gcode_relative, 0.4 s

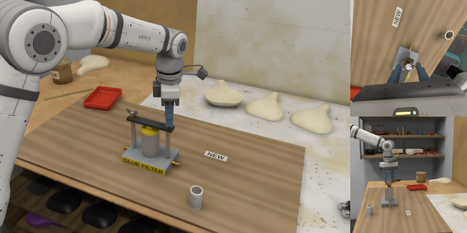R 608 -140 188, 1 0 -100, -90 -44 0, 41. Base. Camera -65 -424 657, 79 31 -54, 38 -92 3

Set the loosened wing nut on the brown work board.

G91 G1 X0.2 Y0.0 Z2.7 A0.0 B0.0 C0.0 S30.0
